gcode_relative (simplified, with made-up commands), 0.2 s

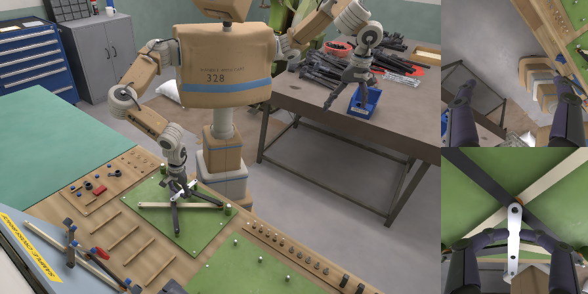R 365 -270 51, -1 1 -100, -79 -62 0, 14, tips 0 -16 130, 0 14 131. L 446 309 445, 0 0 -100, 0 -100 0, 126, tips 0 75 146, 0 -74 147. Base. Camera 1147 -311 900, -76 20 -61, 24 97 3

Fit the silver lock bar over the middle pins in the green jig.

T1 G91 G1 X0.0 Y-0.2 Z-1.5 A0.0 B0.0 C0.0 S0.0
